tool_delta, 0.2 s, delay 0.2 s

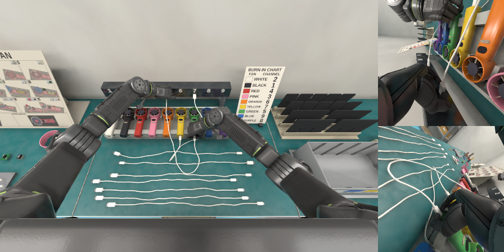R 26 650 374, -1 98 18, -99 2 -16, 2, tips 21 29 90, 16 50 92, 5 37 53, -8 36 46, -19 35 42. L -109 553 553, 5 76 65, -99 -3 12, 13, tips 15 -21 90, 15 -57 92, 6 -36 62, -8 -34 55, -17 -33 50. Base. Head 0 56. Camera 695, 0 83 56, 100 0 0

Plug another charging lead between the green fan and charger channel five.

R501501500500500500509t495493500i499506499m500499505r500499503l500499503 L500500500500500500499t500500500i500500500m500500500r500500499l500500500 B500500500
